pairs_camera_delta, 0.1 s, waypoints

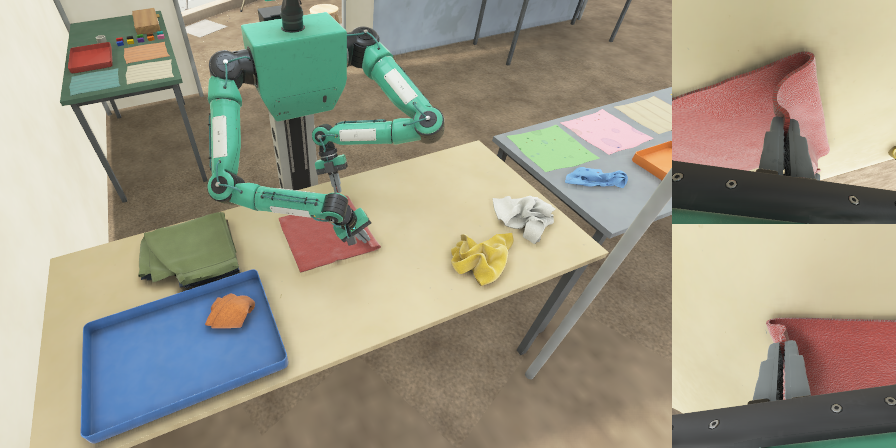R 99 48 1380, 49 46 74, -80 58 17, 4. L 6 -130 1533, 24 92 30, 95 -17 -26, 3. Base. Camera 1870, -2 -70 -72

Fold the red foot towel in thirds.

R: position x=-16 y=+12 z=+2 rotation rx=+0.7 ry=+1.4 rz=-1.4 grip=-4 | L: position x=-22 y=+16 z=+4 rotation rx=+1.4 ry=+12.0 rz=+2.1 grip=-2 | base forward=+0 left=+1 turn_left=+0.0
